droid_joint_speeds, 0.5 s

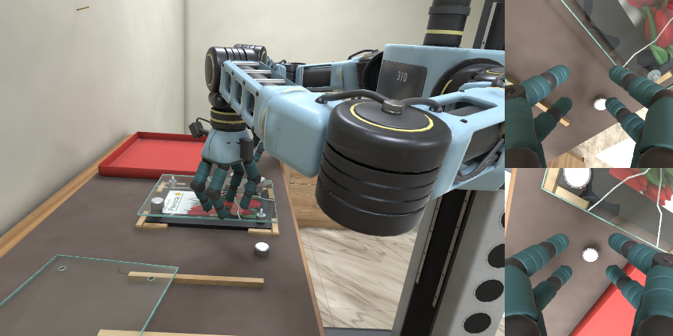R joints 74 44 -70 119 84 -104 46, 400 -136 848, 0 -1 -100, 89 45 0, 36, tips 19 -26 131, 19 26 131, -19 26 131, -19 -26 131. L joints 82 42 -78 112 -93 99 -64, 426 127 848, -1 0 -100, -68 -73 1, 36, tips 18 26 131, 19 -26 131, -19 -26 131, -19 26 131. Torso joints 563. Base. Camera 409 670 1118, -4 -94 -35, -100 2 7

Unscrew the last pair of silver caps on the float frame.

[0.22, -0.11, -0.17, 0.16, 0.17, 0.08, 2.18, 0.68, 0.000, 0.000, 0.000, 0.000, 0.000, 0.000, 0.000, 0.000, 0.000, 0.000, 0.000, 0.000, 0.13, -0.47, -0.05, -0.85, -0.04, 0.00, -1.77, 0.68, 0.000, 0.000, 0.000, 0.000, 0.000, 0.000, 0.000, 0.000, 0.000, 0.000, 0.000, 0.000, -0.003, 0.000, 0.000, 0.000]
